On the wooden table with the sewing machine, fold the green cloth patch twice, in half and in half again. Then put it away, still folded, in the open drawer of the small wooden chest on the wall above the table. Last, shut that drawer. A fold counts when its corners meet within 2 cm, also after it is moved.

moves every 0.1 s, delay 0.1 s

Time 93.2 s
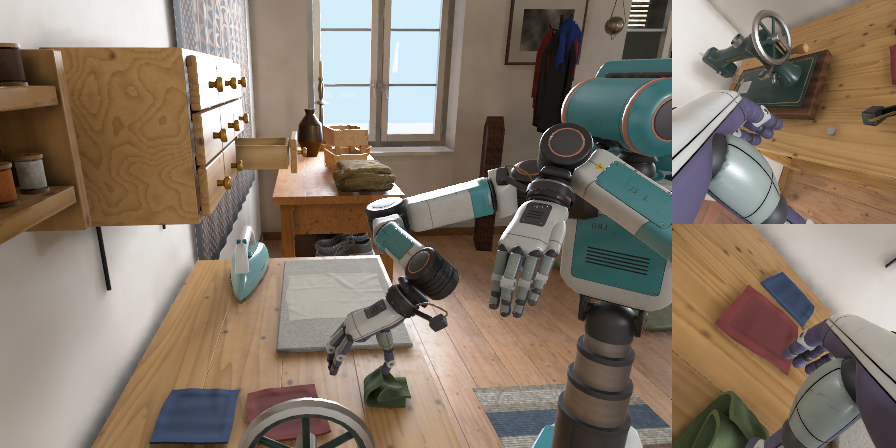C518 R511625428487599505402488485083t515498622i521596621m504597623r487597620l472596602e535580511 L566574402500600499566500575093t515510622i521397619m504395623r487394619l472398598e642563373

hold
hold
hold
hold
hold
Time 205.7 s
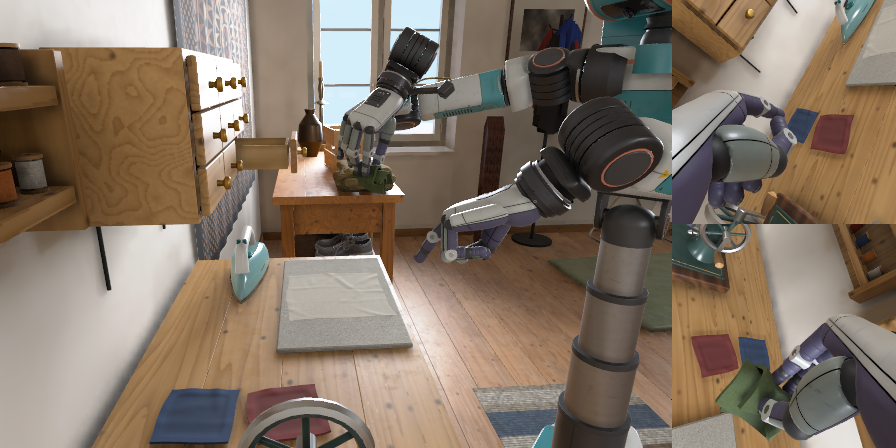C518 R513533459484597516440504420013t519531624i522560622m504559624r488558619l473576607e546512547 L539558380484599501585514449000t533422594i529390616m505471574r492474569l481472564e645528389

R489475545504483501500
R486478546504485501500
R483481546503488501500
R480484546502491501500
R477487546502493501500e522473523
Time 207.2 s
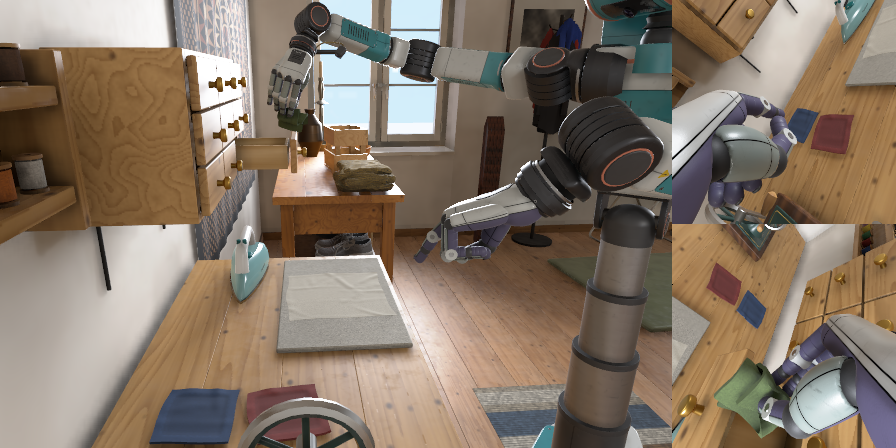C518 R469516532472595517485513402012t519533624i522560622m504559624r488558619l473576607e559490570 L539558380484599501585514449000t533422594i529390616m505471574r492474569l481472564e645528389

R479517510
R491514501
R502506499
hold
R506500501500500501500
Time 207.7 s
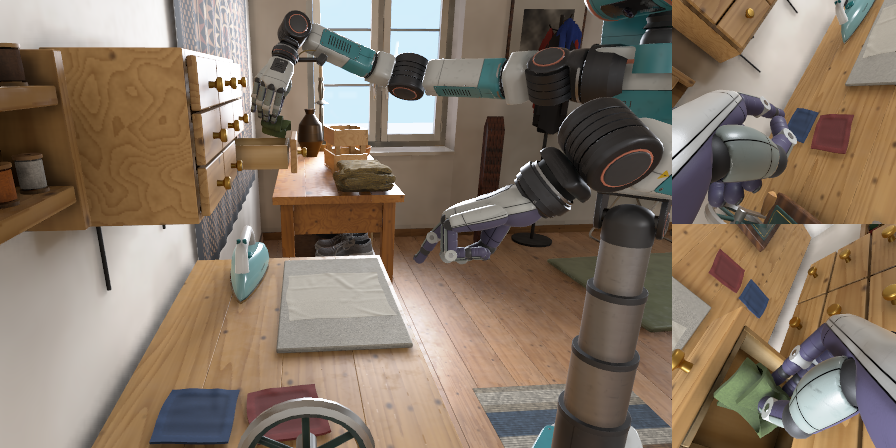C518 R462521534472594518486514402012t519533624i522560622m504559624r488558619l473576607e553497562 L539558380484599501585514449000t533422594i529390616m505471574r492474569l481472564e645528389

hold
hold
hold
hold
R507501500
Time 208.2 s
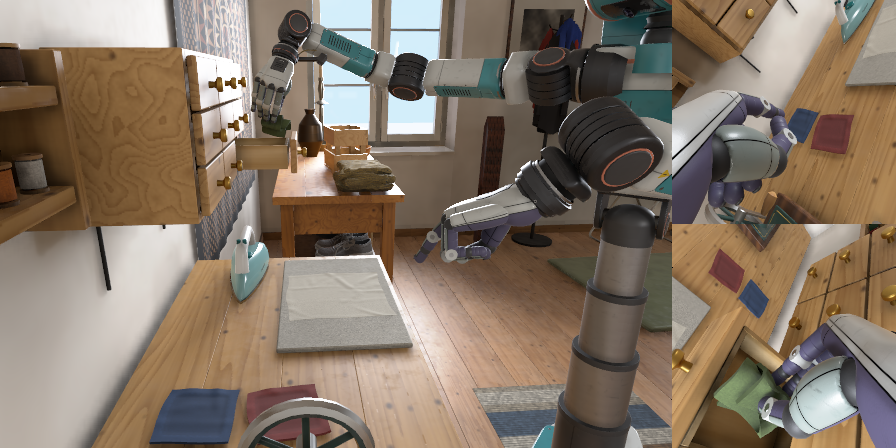C518 R462520534472594517486514402012t519533624i522560622m504559624r488558619l473576607e553497562 L539558380484599501585514449000t533422594i529390616m505471574r492474569l481472564e645528389

hold
R507501501
hold
hold
hold
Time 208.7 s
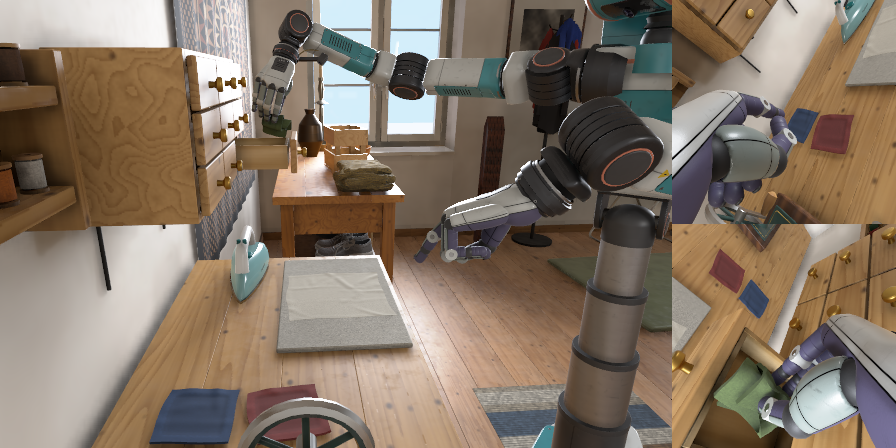C518 R462521534472594518486514402012t519533624i522560622m504559624r488558619l473576607e553497563 L539558380484599501585514449000t533422594i529390616m505471574r492474569l481472564e645528389

R501504503501493503500
R498508505502487506500
R499516504502487506500
R501521505502490504500
R502521505501493503500
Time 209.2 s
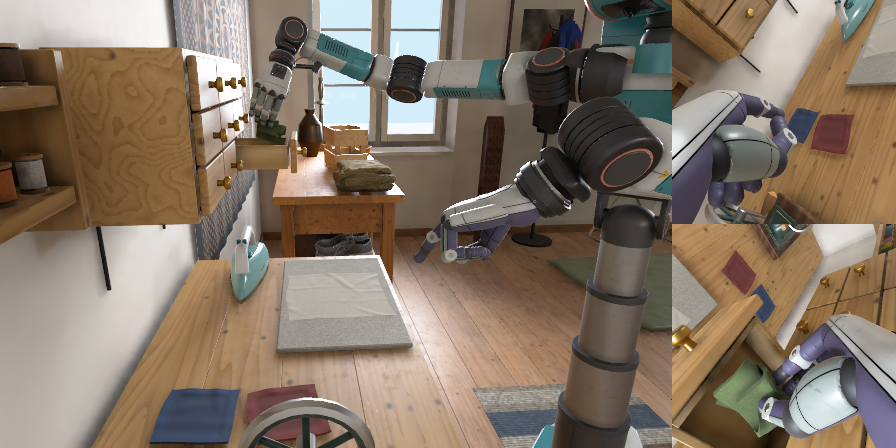C518 R459526536463592514503517401011t519533624i522560622m504559624r488558619l473576607e551499560 L539558380484599501585514449000t533422594i529390616m505471574r492474569l481472564e645528389

R503519503500495502500
R504518503
R504516501
R505514500
R506513498499501500500
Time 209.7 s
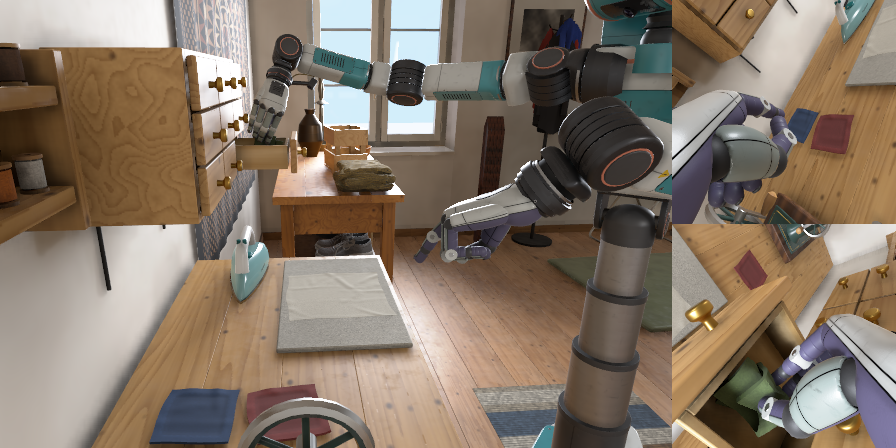C518 R457535536461591513508517402011t519533624i522560622m504559624r488558619l473576607e551501560 L539558380484599501585514449000t533422594i529390616m505471574r492474569l481472564e645528389

R507512497498501499500
R507511496497500499500
R507507498
hold
hold
